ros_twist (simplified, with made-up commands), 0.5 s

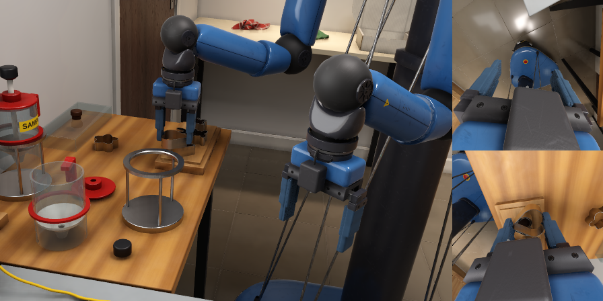R 432 -136 79, 0 0 -100, 89 -45 0, 55. L 339 296 110, 0 0 -100, 42 -91 0, 94. Base. Camera 715 796 507, -36 -83 -42, -93 37 8

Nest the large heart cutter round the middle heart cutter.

right_twist: {linear: {x: -0.029, y: 0.006, z: 0.001}, angular: {x: 0.00, y: -0.01, z: -0.10}}
right_gripper: {position: 0.049}
left_twist: {linear: {x: 0.000, y: 0.000, z: 0.000}, angular: {x: 0.00, y: 0.00, z: 0.00}}
left_gripper: {position: 0.094}
cmd_vel: {linear: {x: 0.000, y: 0.000}, angular: {z: 0.000}}
